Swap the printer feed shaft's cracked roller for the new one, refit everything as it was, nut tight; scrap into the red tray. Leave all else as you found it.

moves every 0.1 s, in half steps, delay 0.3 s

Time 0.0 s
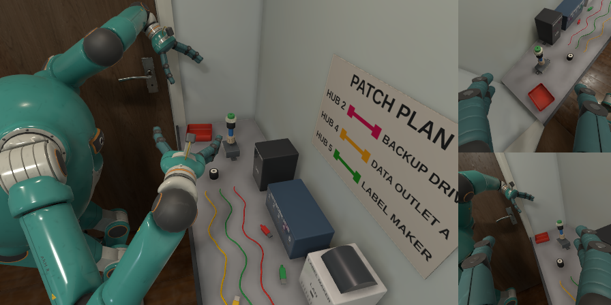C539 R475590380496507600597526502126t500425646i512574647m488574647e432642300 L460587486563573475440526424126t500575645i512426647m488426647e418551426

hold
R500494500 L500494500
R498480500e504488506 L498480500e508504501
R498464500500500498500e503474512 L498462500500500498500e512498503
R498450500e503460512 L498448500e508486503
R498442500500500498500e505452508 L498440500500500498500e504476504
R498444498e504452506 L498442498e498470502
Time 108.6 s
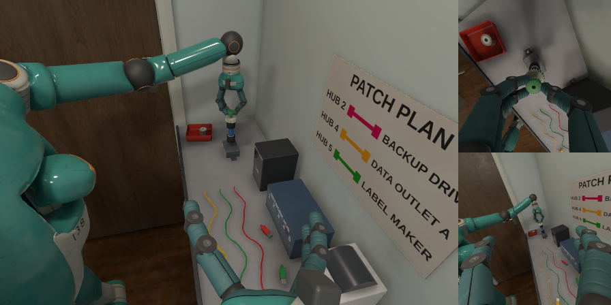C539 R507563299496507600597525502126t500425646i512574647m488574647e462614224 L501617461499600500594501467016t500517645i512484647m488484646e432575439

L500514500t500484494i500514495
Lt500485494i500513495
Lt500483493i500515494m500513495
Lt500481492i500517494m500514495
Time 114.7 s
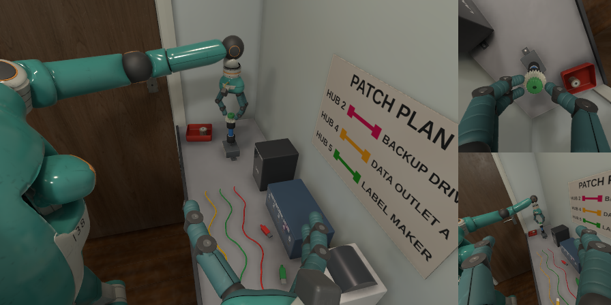C539 R507563299496507600597525502126t500425646i512574647m488574647e462614224 L501620461498600501405498530032t500525646i512476646m488476646e430570442

L500502500502388496500e499502498
L500500500501390497500
L498498501501390497500
L499504498502390499500
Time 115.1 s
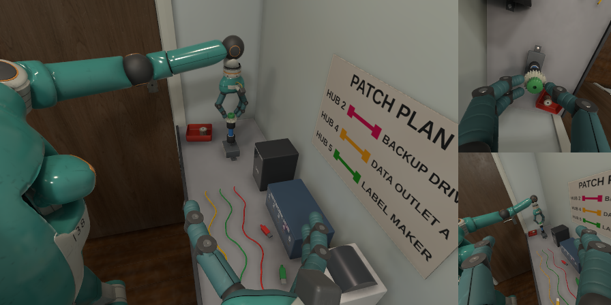C539 R507563299496507600597525502126t500425646i512574647m488574647e462614224 L501620461498600501419499442032t500525646i512476646m488476646e431572441

L500500500503390498500
L503498501503390498500
L500500500501390497500
L500500500501390497500e500504500
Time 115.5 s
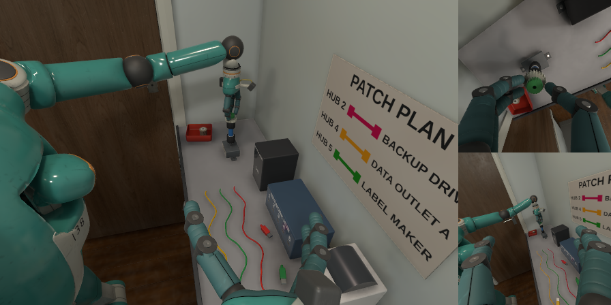C539 R507563299496507600597525502126t500425646i512574647m488574647e461614224 L501620461498600501477501403032t500525646i512476646m488476646e431573440

L500502500502388499500
L500500500502390499500
L500500500502390496500
L500500500502398496500
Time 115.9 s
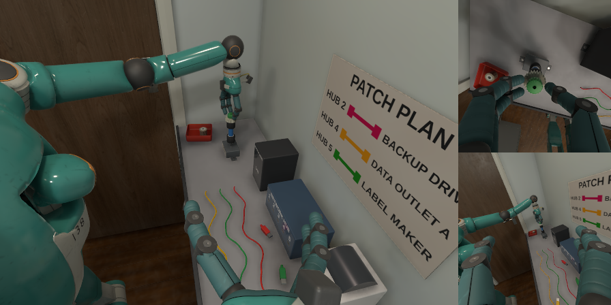C539 R507563299496507600597525502126t500425646i512574647m488574647e462614224 L501620461498600501564502423032t500525646i512476646m488476646e432574439

L500500500502434499500
L500500500500474500500
hold
hold
